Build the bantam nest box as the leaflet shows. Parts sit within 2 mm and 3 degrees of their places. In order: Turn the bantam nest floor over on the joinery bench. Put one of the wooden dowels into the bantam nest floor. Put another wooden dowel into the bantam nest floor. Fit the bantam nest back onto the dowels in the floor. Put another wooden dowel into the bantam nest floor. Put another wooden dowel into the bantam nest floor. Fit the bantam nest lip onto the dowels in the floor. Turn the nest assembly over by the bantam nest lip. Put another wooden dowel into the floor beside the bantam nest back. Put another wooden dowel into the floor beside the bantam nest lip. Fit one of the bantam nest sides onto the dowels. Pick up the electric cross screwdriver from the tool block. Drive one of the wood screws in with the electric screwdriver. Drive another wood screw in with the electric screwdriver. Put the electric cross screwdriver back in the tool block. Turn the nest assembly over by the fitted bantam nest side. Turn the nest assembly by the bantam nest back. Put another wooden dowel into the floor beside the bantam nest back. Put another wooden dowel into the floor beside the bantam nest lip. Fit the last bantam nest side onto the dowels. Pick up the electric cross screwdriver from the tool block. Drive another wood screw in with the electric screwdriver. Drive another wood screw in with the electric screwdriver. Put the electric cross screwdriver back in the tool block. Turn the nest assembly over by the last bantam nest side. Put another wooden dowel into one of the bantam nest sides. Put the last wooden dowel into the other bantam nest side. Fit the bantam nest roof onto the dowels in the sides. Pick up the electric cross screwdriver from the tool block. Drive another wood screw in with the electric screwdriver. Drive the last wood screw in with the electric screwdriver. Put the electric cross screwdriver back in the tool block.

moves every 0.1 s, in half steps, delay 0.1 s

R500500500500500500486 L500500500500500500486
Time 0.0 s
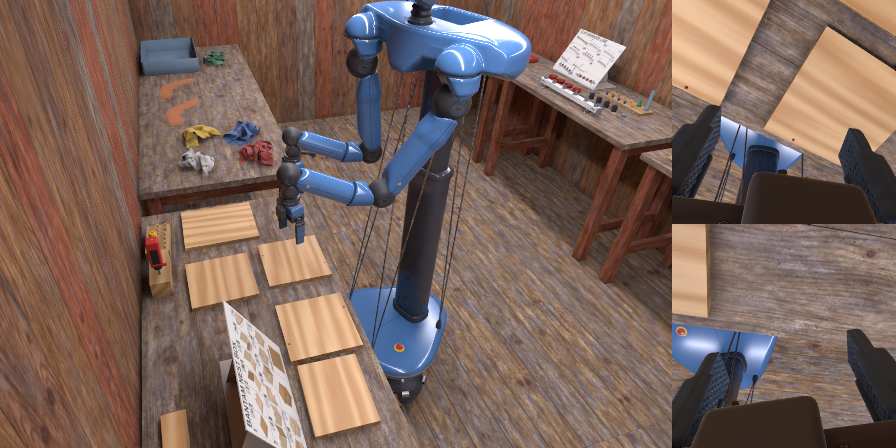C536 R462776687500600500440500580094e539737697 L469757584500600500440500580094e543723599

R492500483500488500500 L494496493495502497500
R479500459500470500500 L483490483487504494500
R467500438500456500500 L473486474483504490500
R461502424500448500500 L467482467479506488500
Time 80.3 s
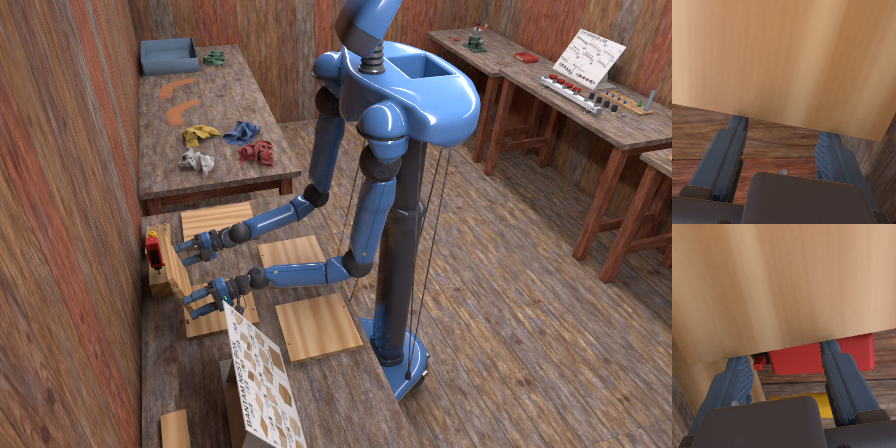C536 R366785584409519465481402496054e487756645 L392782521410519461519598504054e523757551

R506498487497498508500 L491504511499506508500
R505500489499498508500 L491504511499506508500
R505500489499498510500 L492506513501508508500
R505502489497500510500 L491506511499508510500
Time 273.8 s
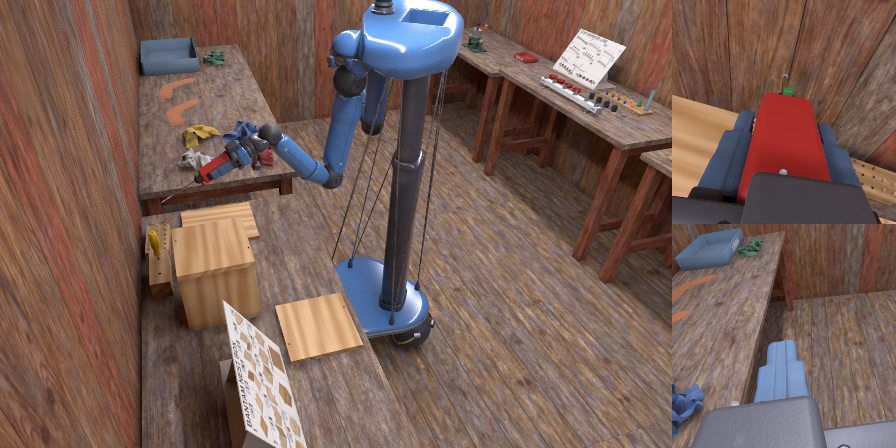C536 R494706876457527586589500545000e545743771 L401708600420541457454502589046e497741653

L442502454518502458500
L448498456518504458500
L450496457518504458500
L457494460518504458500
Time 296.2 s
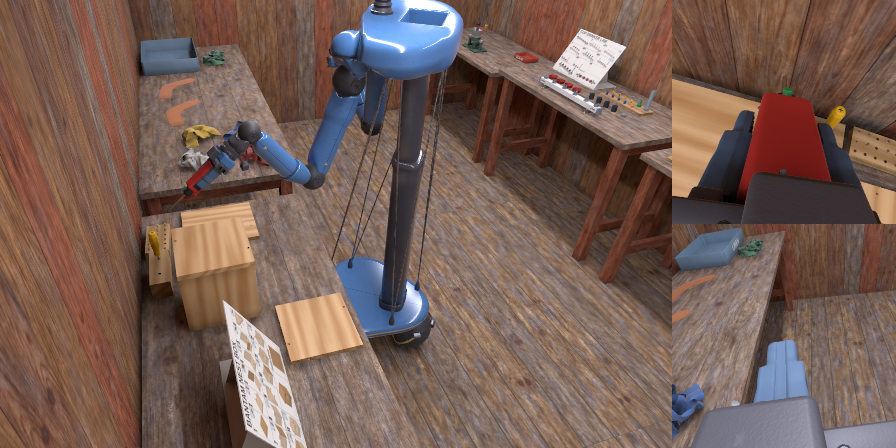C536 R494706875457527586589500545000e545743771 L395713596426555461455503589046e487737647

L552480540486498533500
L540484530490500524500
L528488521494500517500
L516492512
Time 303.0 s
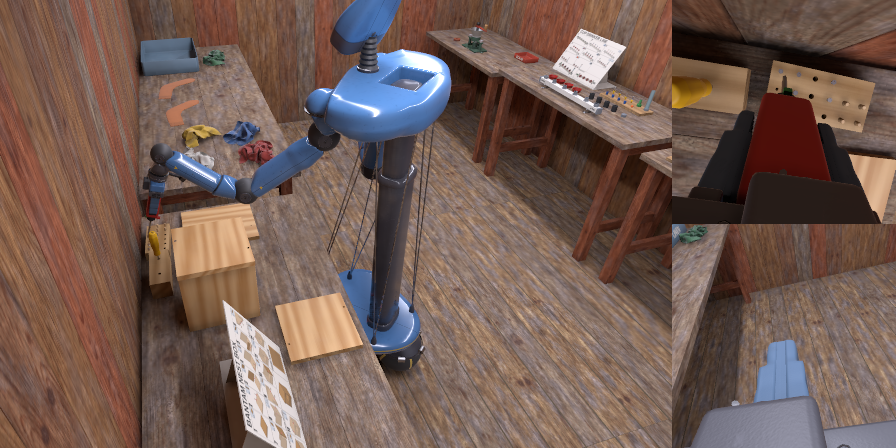C536 R518748858476527593597500525000e547785745 L334767633476597496471497596046e418743641

L483506520505496472500
L487504519504498475500
L492502518506498479500
L496500511504498489500
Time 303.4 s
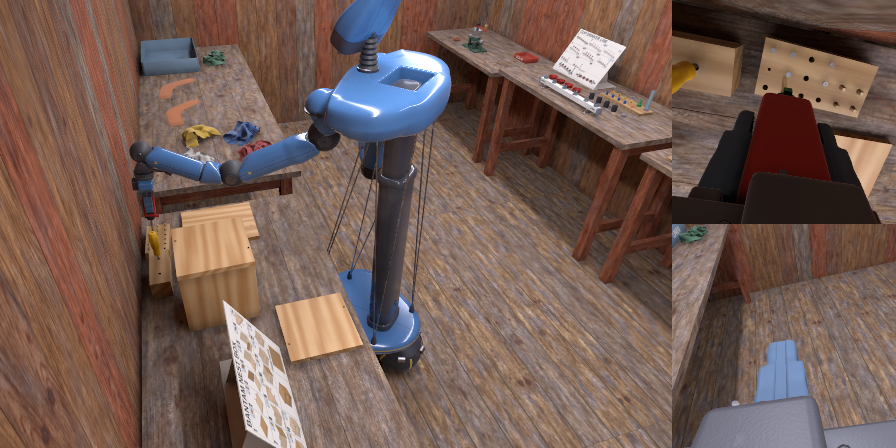C536 R517748858476527593597500525000e547785745 L330769637497600499468500595046e409725642

hold
hold
hold
hold
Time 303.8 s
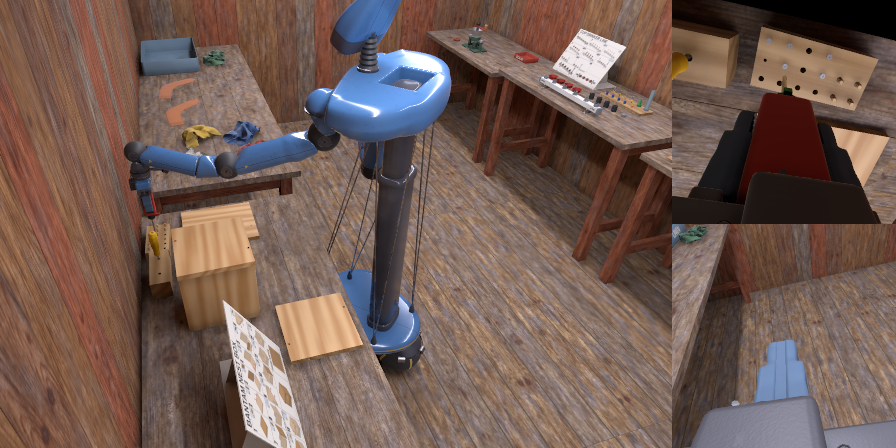C536 R518748858476527593597500525000e547785745 L330769638500600500468500595046e409724642

hold
L499498498
hold
L500496497
L502496499
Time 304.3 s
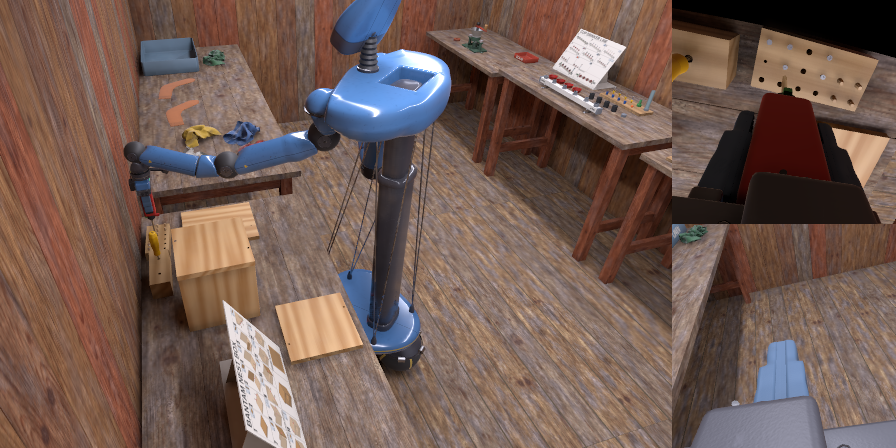C536 R518748858476527593597500525000e546785745 L330769638500600500468500595046e409724642

hold
L500500500
L497512500
L495522497499502498500
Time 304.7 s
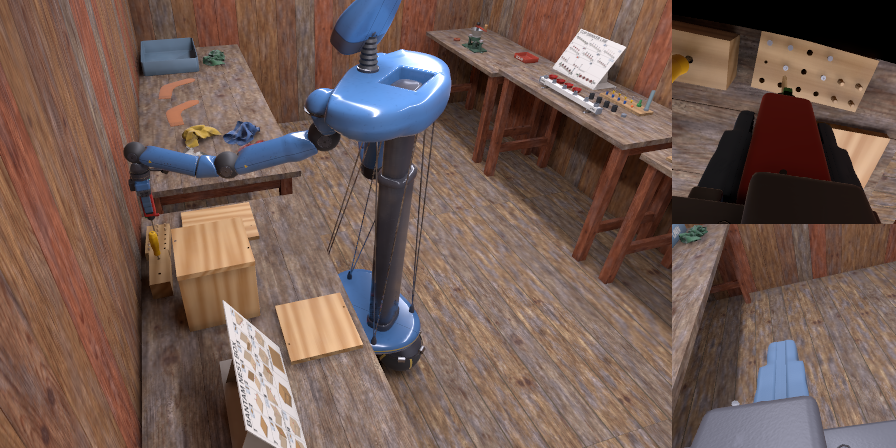C536 R518748858476527593597500525000e546785745 L329770638500600500468500595046e409723642

L496522498
L499514498500500500500
L503510500
L503508500
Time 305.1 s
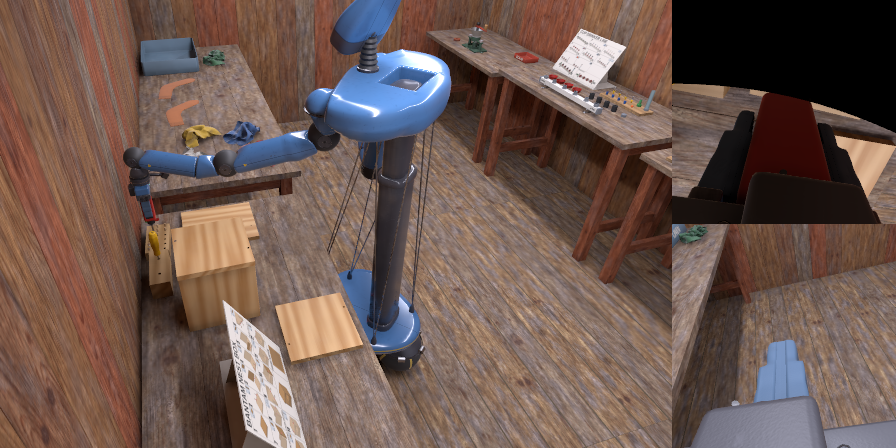C536 R517748858476527593597500525000e546785745 L329775637501600500468500595046e408722642

L500514500
L500520500
L500518500
L500518500
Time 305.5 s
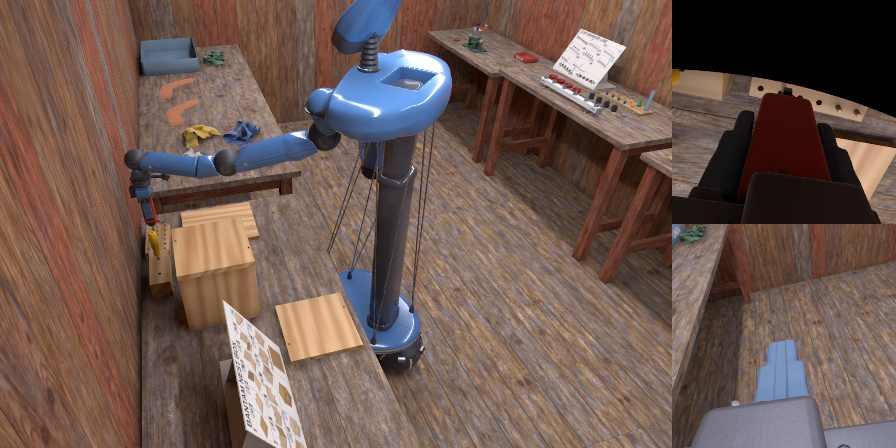C536 R518748858476527593597500525000e547785745 L329776638500600500468500595046e408721642

hold
hold
hold
hold
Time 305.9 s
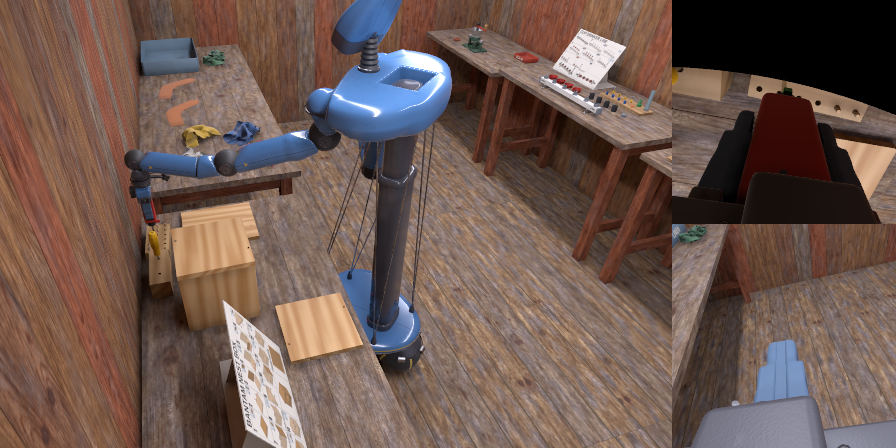C536 R518748858476527593597500525000e547785745 L329777638500600500468500595046e408722642

hold
L502510499
L500496500
L500480500
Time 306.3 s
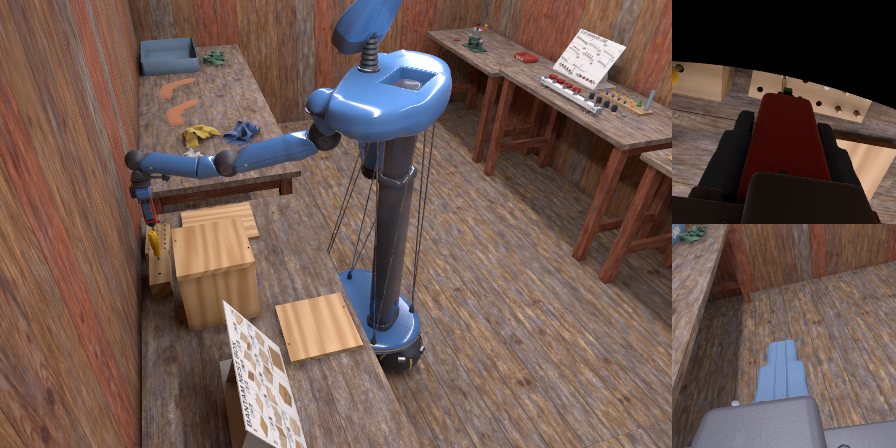C536 R518748858476527593597500525000e547785745 L329777638500600500468500595046e408722642

L500464500
L503454500
L503450500
L503452500
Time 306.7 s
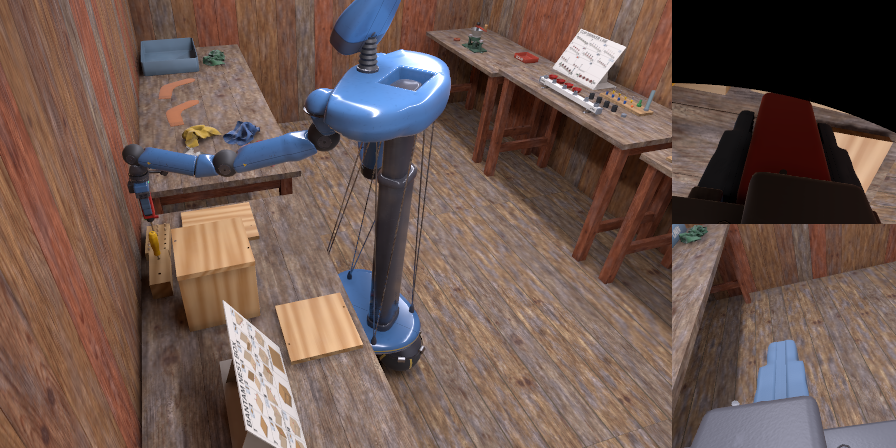C536 R518748858476527593597500525000e546785745 L329769638501600500468500595046e408721642

L500458500
L500466500
L500478500
hold
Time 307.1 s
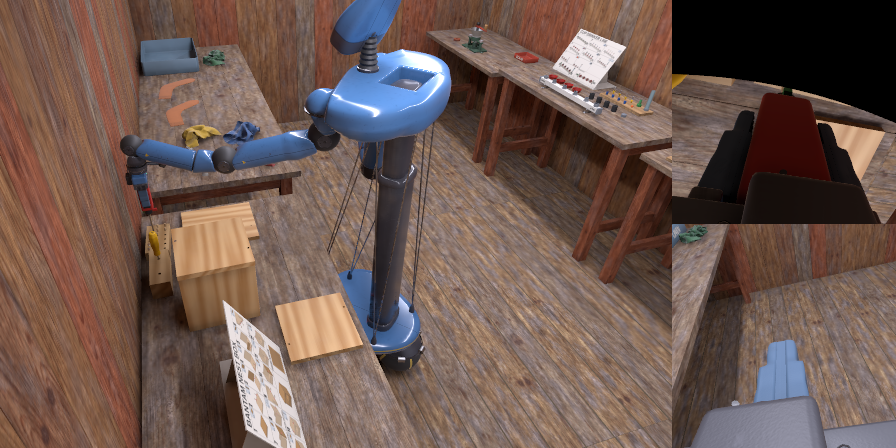C536 R517748858476527593597500525000e546785745 L329762638501600500468500595046e407718642

hold
hold
R500496500 L500494500
R500486500e500488500 L502484499e500486500
R503474500e502472499 L502470499e500472500
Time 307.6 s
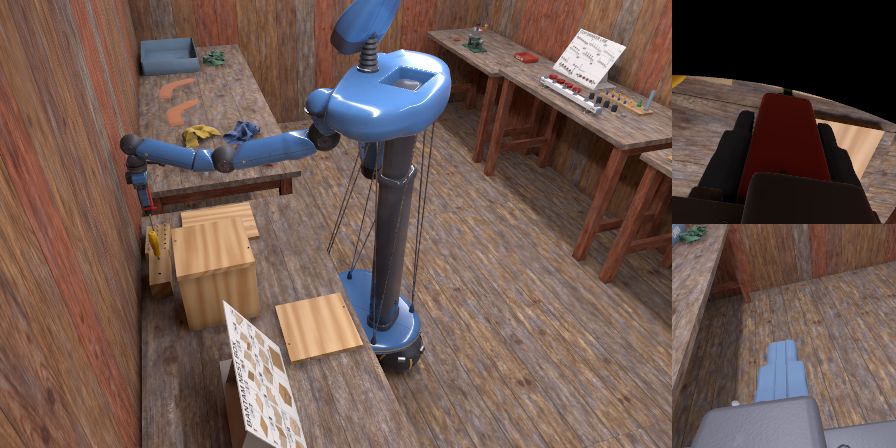C536 R517747858476527593597500525000e546784745 L329761638501600500468500595046e407717642

R503462500e502462499 L502458499e500460500
R503454500e498458504 L503448500e500454500
R502446499e498458510 L501442502e497450500
R502454499e500460506 L501450502e498454501
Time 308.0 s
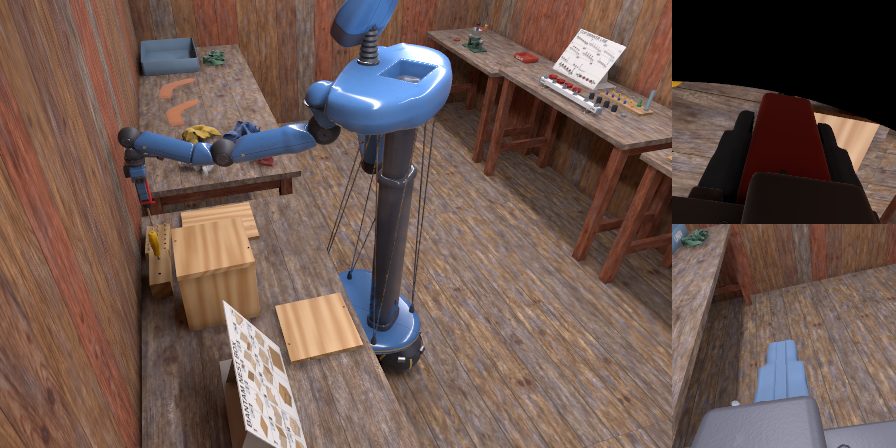C536 R518738858476527593597500525000e546775746 L329752637501600500468500595046e407707642

R501460502e500460500 L501458502e500460500
R501462502e502460499 L502460499e500460500
R500460500e502460499 L502458499e500458500
R502460499e500460500 L502456499e500458500
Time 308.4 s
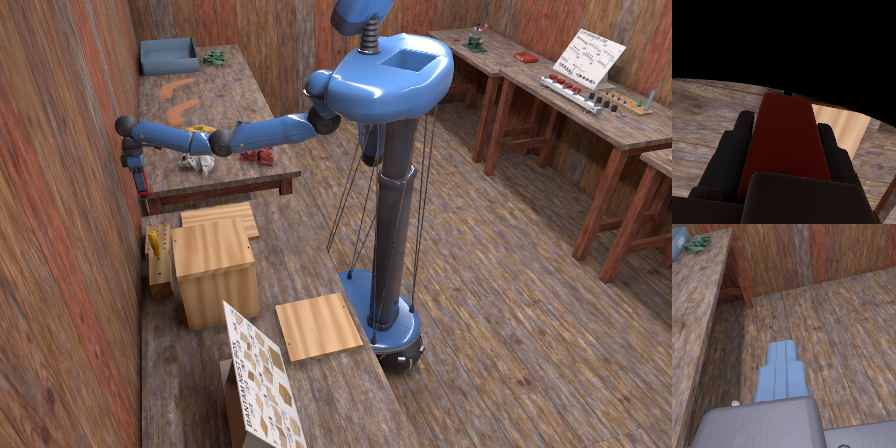C536 R517728858476527593597500525000e546766746 L329742638501600500468500595046e407698642

R503460500e500460500 L501456502e500458500
R503462500e502460499 L501458502e500458500
R501462502e500460497 L501458502e500460500
R500460500e502460499 L502458499e500460500
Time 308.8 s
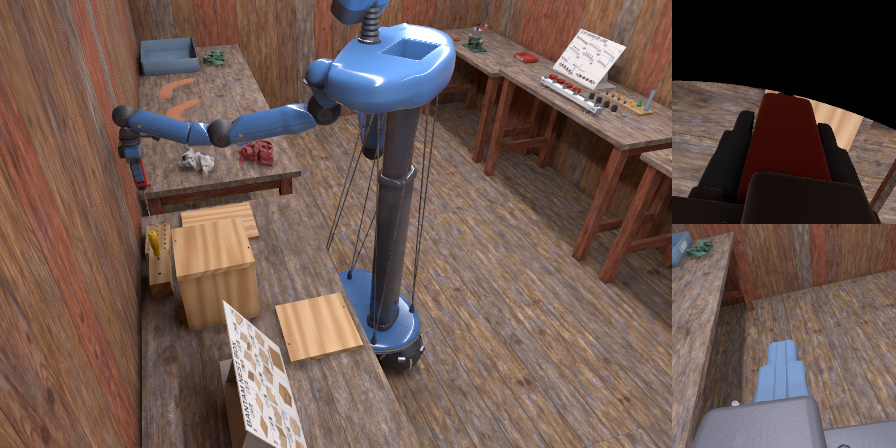C536 R518720858476527593597500525000e546759746 L329734638501600500468500595046e407691642

R502464499e500460494 L502462499e500460500
R502478499e504466489 L502474499e502468499
R503492500e502482493
hold
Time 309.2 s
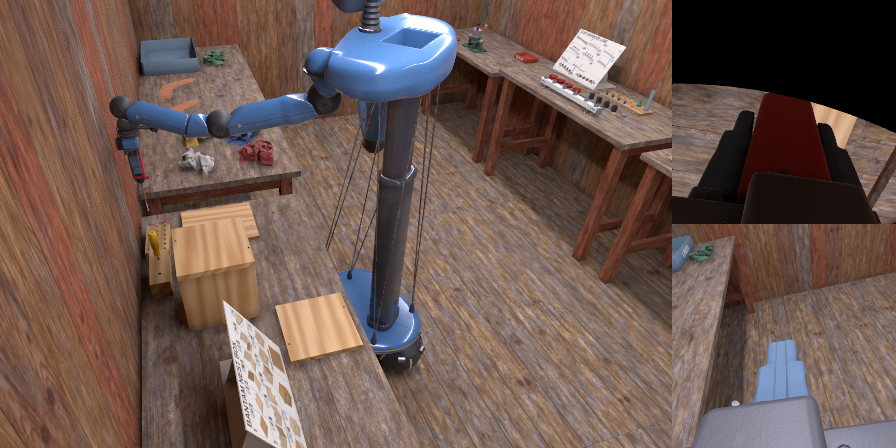C536 R518713858476527593597500525000e547750744 L329727637501600500468500595046e407683642

L501496502
hold
hold
L513496478500504503500
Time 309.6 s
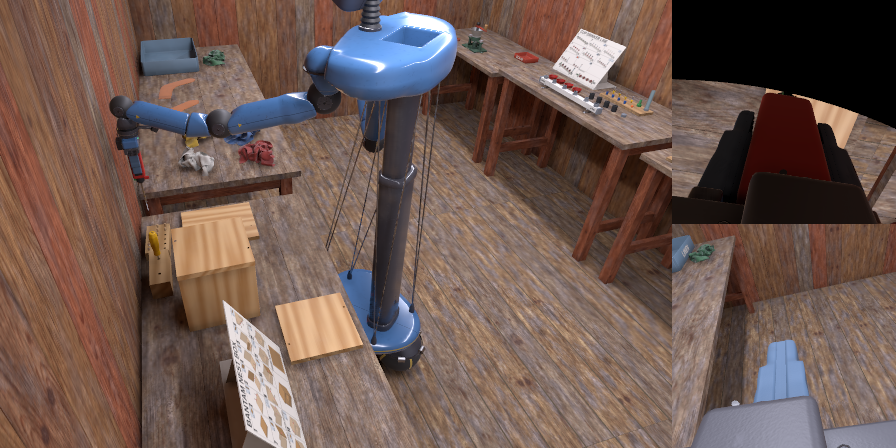C536 R517713858476527593597500525000e547751745 L329727638501600500468500595046e407683642

L526498454498508504500
L530500431496514511500
L528498417495518518500
L533496404493518522500
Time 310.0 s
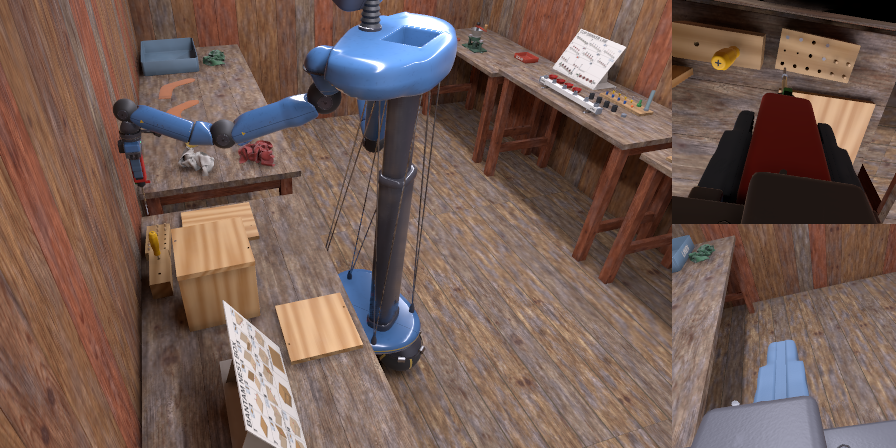C536 R518713858476527593597500525000e547751745 L332727629495600498474500597046e411694637

L538494392492518521500
L541496387492518515500
L542498384494516508500
L540500382497512500500
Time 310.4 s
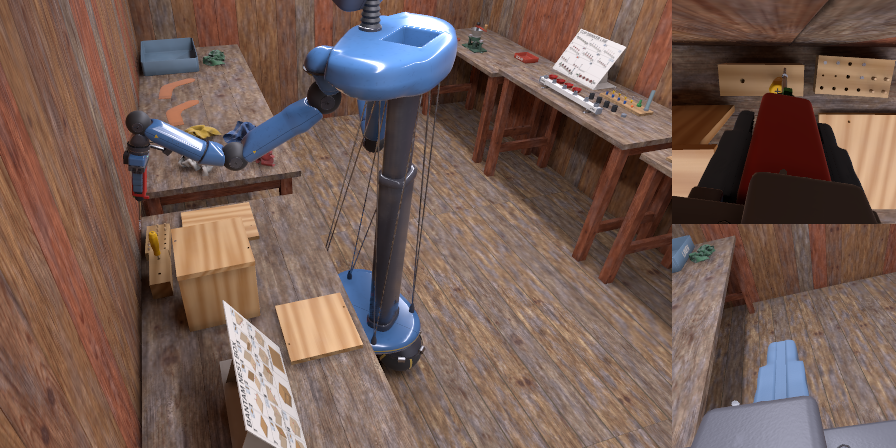C536 R518713858476527593597500525000e547751745 L342727602480598495490503599046e422709623

L539496381498508494500
L538490382498504491500
L536482383499502490500
L536466386502500490500
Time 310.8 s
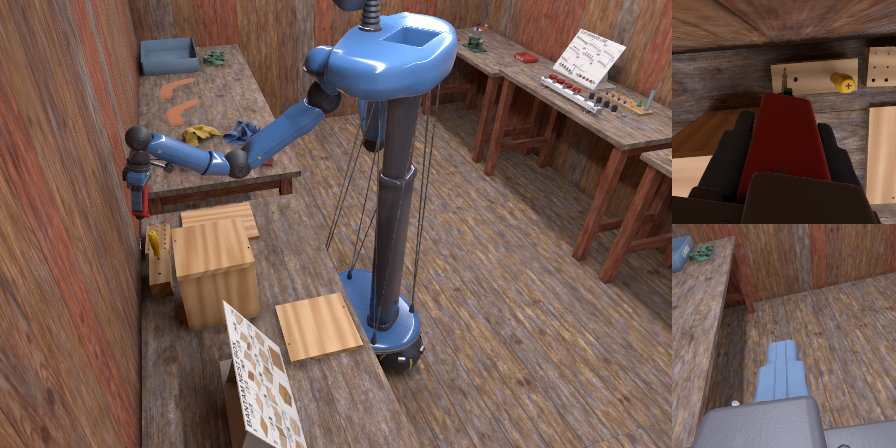C536 R518713858476527593597500525000e547751745 L350727576484599495495505600046e424703609

L537452390501498492500
L538438398500498494500
L538428403500496494500
L541424411502494493500
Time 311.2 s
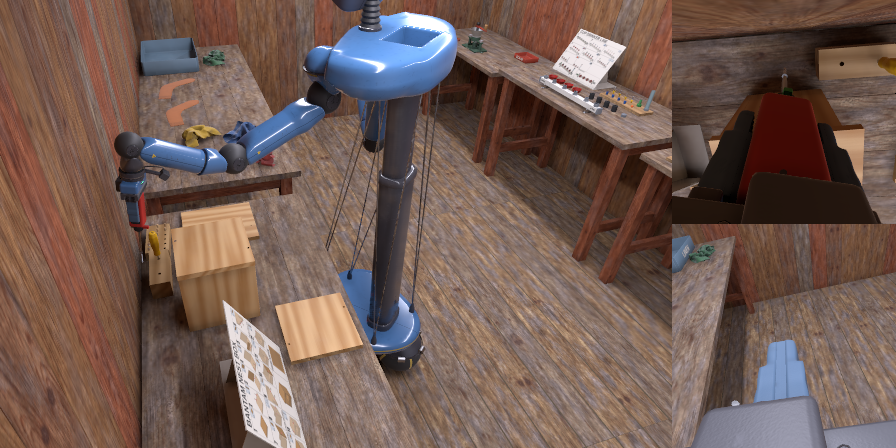C536 R518713857476527593597500525000e547751745 L358716551490599496495503600046e424686595

L547424417502494493500
L549432428500496494500
L546440441499496496500
L540452454500496497500
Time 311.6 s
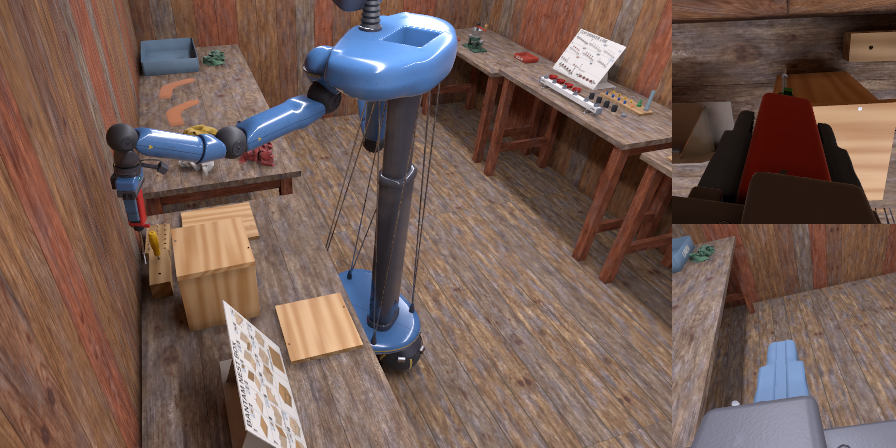C536 R518713857476527593597500525000e547751745 L368702534495600497491502600046e428668585

L532462464500496497500
L524470473
L520476480499498498500
L511486488
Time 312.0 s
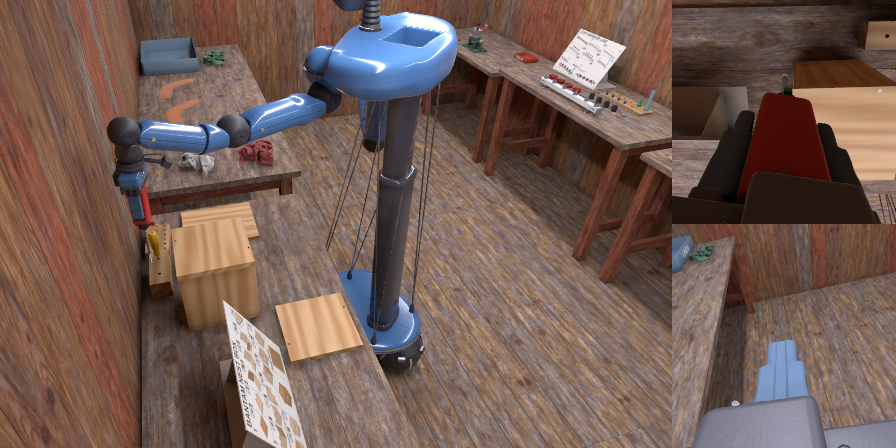C536 R518713858476527593597500525000e547751745 L375694526497600497489502599046e431659581

L503492497
hold
hold
hold
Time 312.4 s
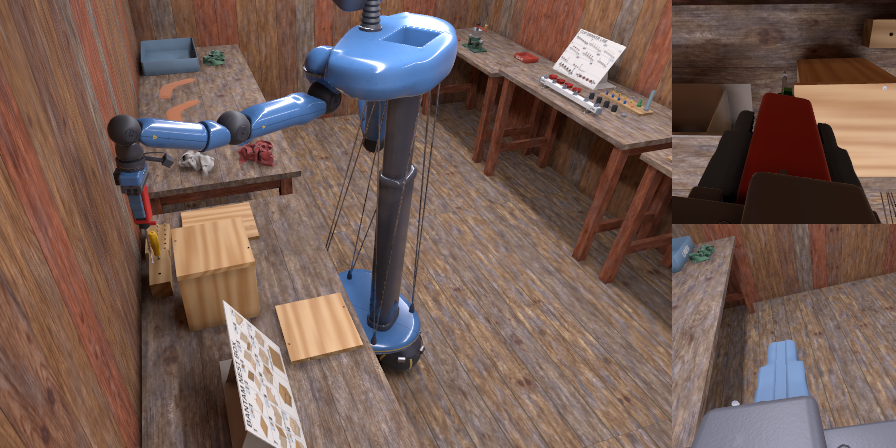C536 R518713858476527593597500525000e547751745 L375693525498600497488503599046e431658581

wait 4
B500498501
B501490505
B503478509
B505466514
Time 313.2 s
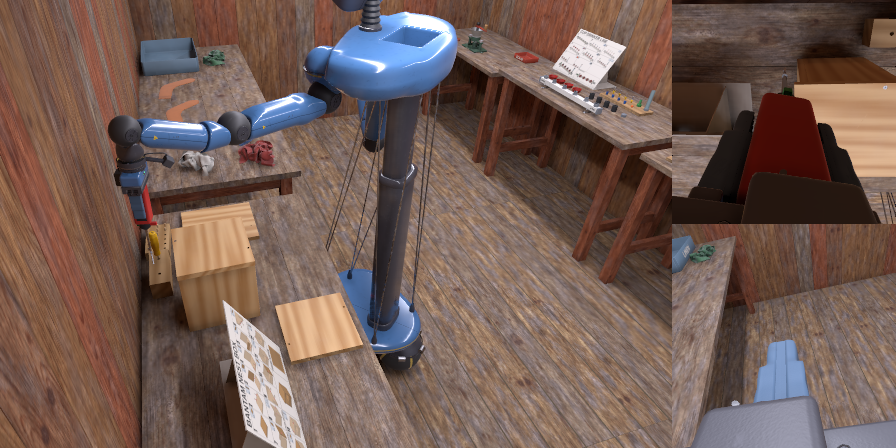C536 R516712859475526593596500526000e547751749 L378694525498600497487502599046e434658584

B506456517
B507448521
B509442523
B510439525
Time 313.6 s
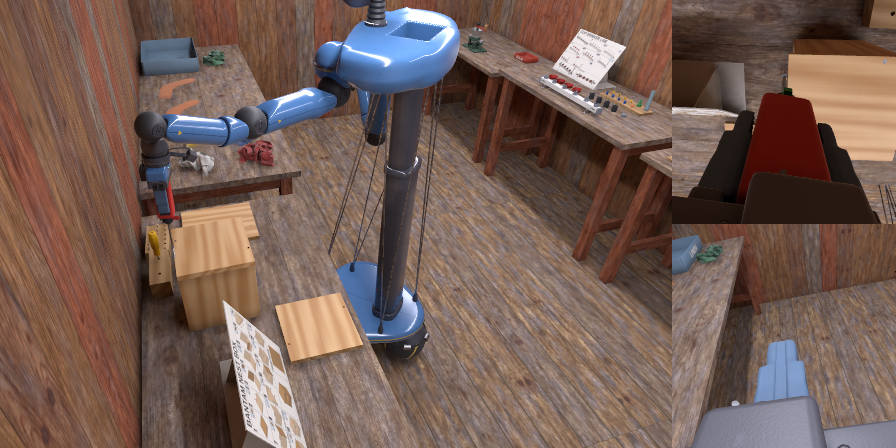C536 R514713878469527591595500532000e551751770 L395693536498600497482503598046e448658599

B509437526
B509438526
B509442525
B508446523
